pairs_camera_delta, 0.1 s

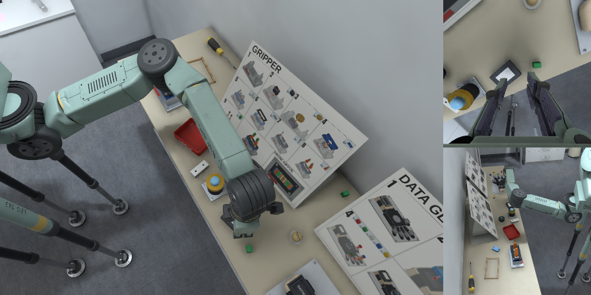R 49 201 689, -1 49 87, 8 87 -49, 38. Base. Camera 784, 0 -49 -87

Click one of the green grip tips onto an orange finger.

position x=+21 y=+42 z=-5 rotation rx=-0.2 ry=-1.8 rz=-4.4 | base forward=+0 left=+0 turn_left=+0.0
